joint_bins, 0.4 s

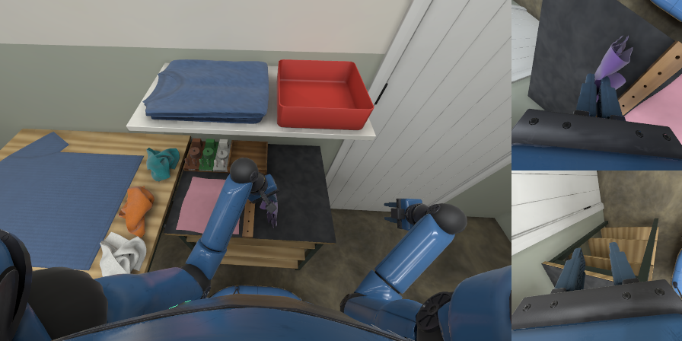R joints 45 3 117 20 -98 -128, 434 -460 111, 48 0 -88, -88 0 -48, 38. L joints -26 9 116 17 -108 53, 447 -34 142, 13 -38 -92, -30 86 -40, 9. Torso joints 619. Head 3 54. Camera 103 4 794, 58 3 -81, 5 -100 0

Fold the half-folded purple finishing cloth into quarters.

128 128 128 128 128 128 104 132 119 141 122 151 164 19 128 128 128
